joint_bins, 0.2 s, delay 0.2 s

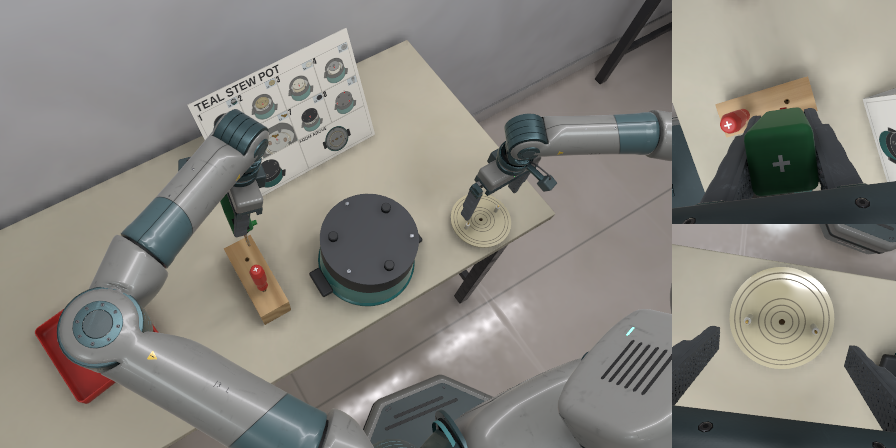R joints 79 48 -88 117 -100 87 -121, 531 -233 120, 0 0 -100, -17 98 0, 128. L joints 104 46 -100 100 -87 98 -36, 614 329 277, 0 20 -98, 100 2 0, 42. Torso joints 747. Base. Camera 121 308 1227, 40 -15 -91, -36 -93 0

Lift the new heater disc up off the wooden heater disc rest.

128 128 128 128 128 128 128 255 125 129 128 130 125 125 130 63 128 128 128 128
